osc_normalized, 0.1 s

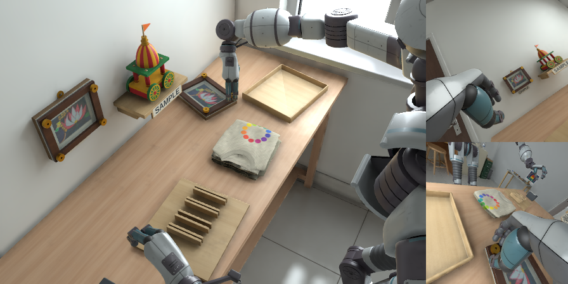R 772 -360 55, 0 0 -100, -47 88 0, 35, tips 22 30 153, 34 86 154, 9 86 154. L 534 472 247, 75 -15 -64, -63 13 -77, 24, tips 21 -35 153, 30 -80 155, 6 -80 155. Base. Camera 115 820 1112, 38 -60 -71, -85 -53 -1

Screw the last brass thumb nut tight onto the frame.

[-0.005, -0.003, 0.000, 0.000, 0.000, 0.000, 0.46, -0.002, 0.014, 0.000, 0.005, -0.023, 0.000, -0.001, -0.024, -0.002, 0.000, 0.000, 0.000, 0.000, 0.000, 0.000, 0.59, 0.000, 0.000, 0.000, 0.000, 0.000, 0.000, 0.000, 0.000, 0.000, 0.000, 0.000, 0.000]
